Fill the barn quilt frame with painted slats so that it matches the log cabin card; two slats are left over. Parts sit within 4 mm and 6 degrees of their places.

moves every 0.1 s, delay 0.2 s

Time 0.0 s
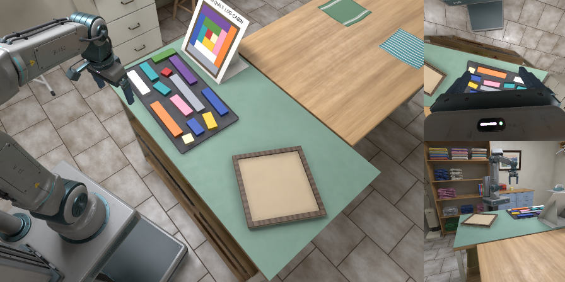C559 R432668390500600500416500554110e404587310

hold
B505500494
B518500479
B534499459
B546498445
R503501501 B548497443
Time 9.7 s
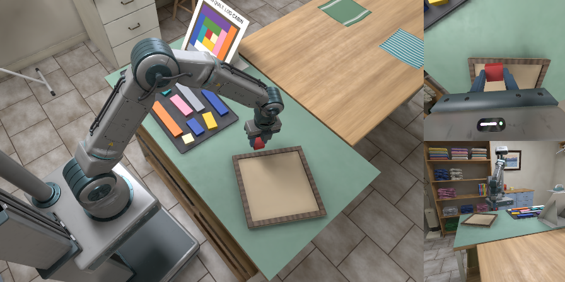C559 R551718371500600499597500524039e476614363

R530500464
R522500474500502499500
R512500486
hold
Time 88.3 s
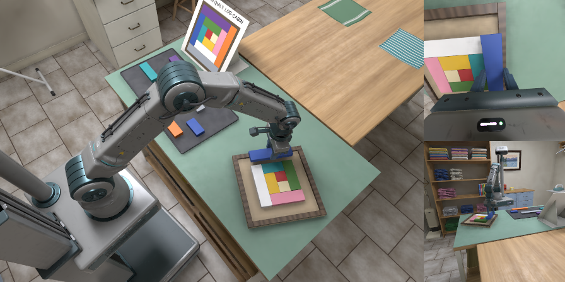C559 R560729370499600500482500598039e488622356

R500508499
R500505498
R500505498
R500505499
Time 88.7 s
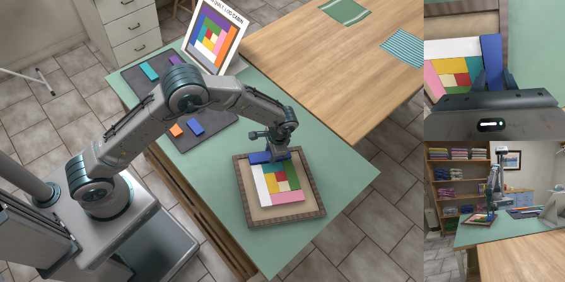C559 R560733370499600500482500598039e490624356

R500504500
R500502500500500500514
R500502500500500500503
R500501501
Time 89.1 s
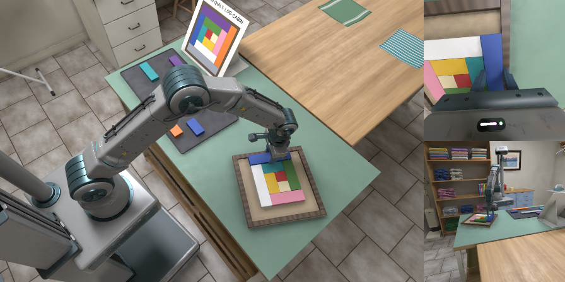C559 R560734370500600500482500598050e490625356

R499500501
hold
R500500500
hold
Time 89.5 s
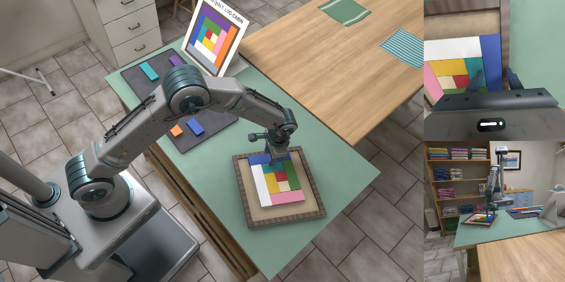C559 R560735370499600500482500598053e490625357

R500500499
hold
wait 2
R499486501
R497474505500501500500
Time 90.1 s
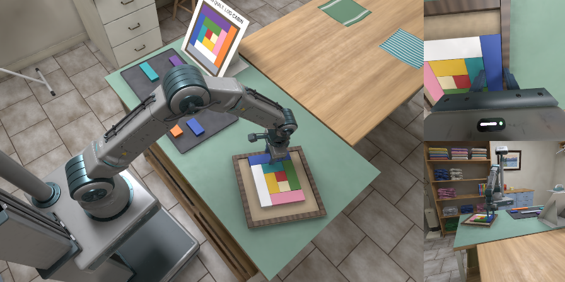C559 R560735370499600500482500598042e490625356

R486474519500504500500
R474483534499507501506
R466491545499510500500
R464494547500512500500
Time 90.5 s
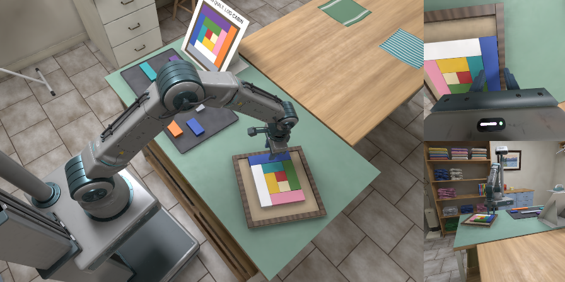C559 R558727373499600500485500599042e486620357

R464496547500513500500
R465496546500513500500
R465497546500513500500
R465497546501514500500
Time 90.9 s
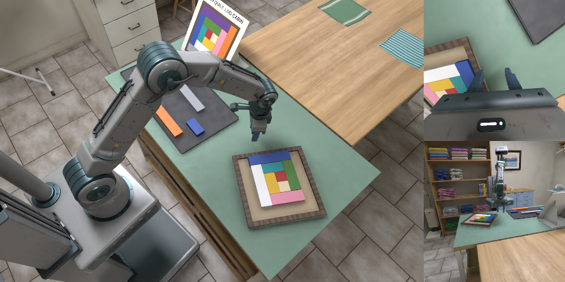C559 R542724394500600500504500600048e473615369

R465498546501514500500
R464499547500514501500
R464499547500513501500
R465499547500513500500
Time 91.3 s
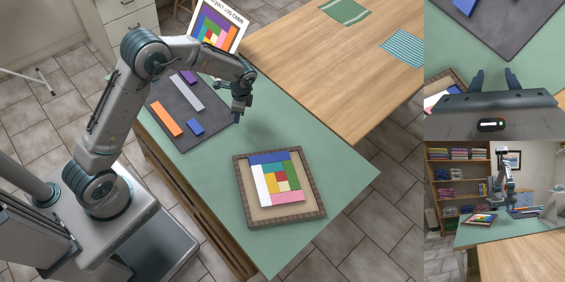C559 R527723414500600500524500597048e464615379

R465500546500513500500
R464501546500514500500
R465502546500514500500
R464502546500513500500
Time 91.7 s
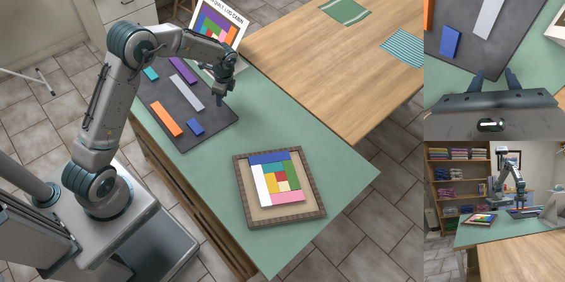C559 R512723433499600500542500591048e454617388

R464503546500513500500
R464503547501513500500
R464504547501514500500
R465504546500514500500
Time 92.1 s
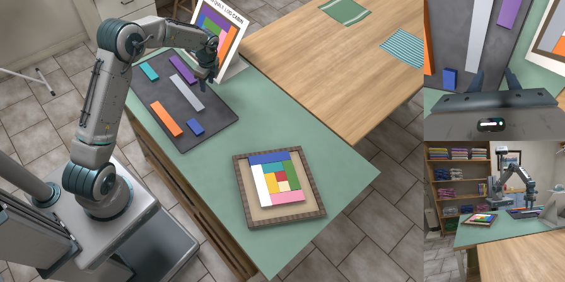C559 R498724453500600500559501581048e445623398

R465505545500514500500
R465505545501513500500
R465505545501512500500
R467506544500511500500
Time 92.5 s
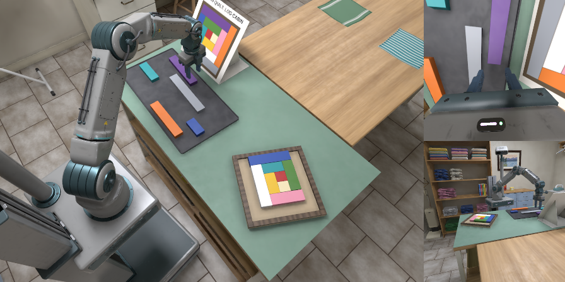C559 R483726472500600500574500567048e437632407

R474511534500508500500
R483514522
R492509510
R497503504
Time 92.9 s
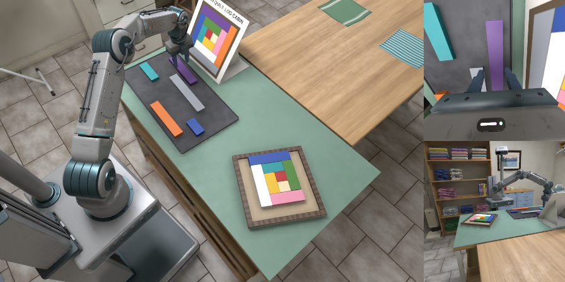C559 R471729488500600500583500556048e434644414

hold
hold
hold
hold
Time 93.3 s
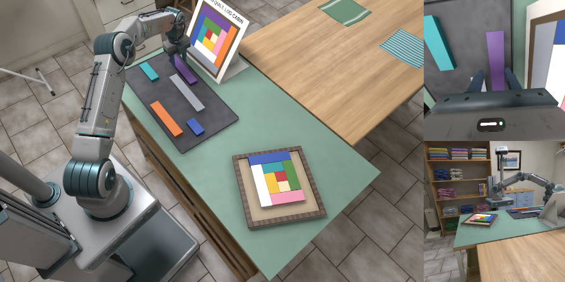C559 R469731490500600500583500556048e433645414

R501500499
hold
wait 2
R502507502500501500500
R504514504
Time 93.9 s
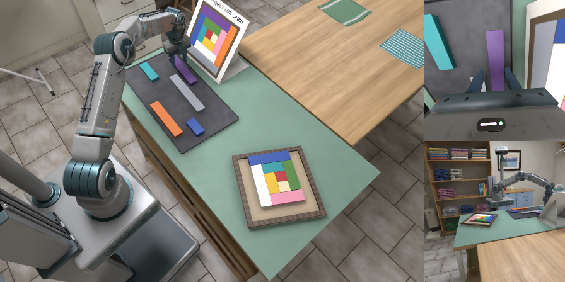C559 R470731490500600500583500556048e434645414

R504518503
R502515501
R500510500
R500505501
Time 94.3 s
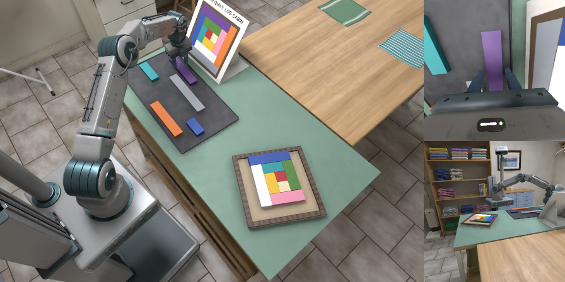C559 R471737491500600500583500556048e435650416

hold
hold
R501500499500501500487
hold
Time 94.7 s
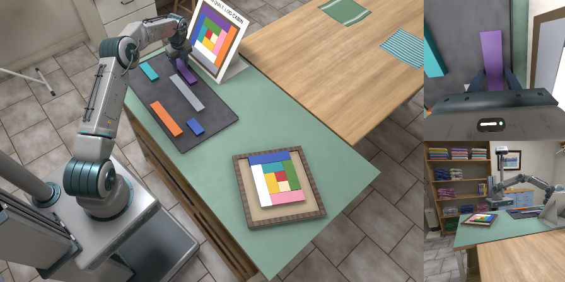C559 R471738491500600500583500556048e435651416

hold
hold
R500500500500500500495
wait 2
R500492500
R500485499
R501477499
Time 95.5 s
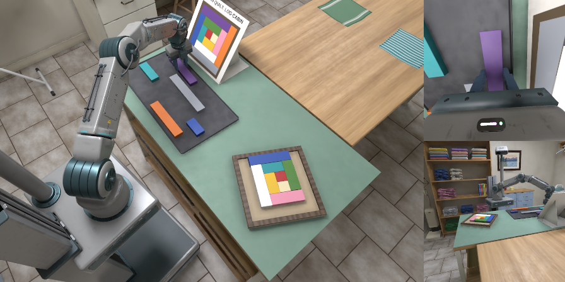C559 R471738491500600500584500555039e435650416

R503474497
R507478492
R511485488
R508493490
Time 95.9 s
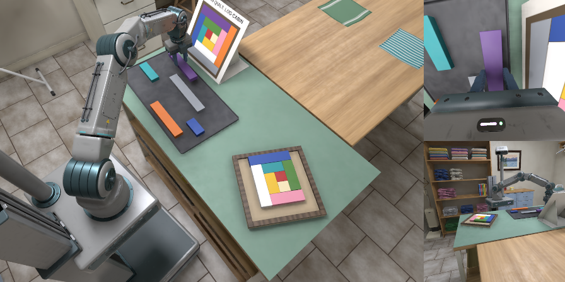C559 R472728490500600500583500555039e435644414

hold
hold
R499500501500499500500
R500500500
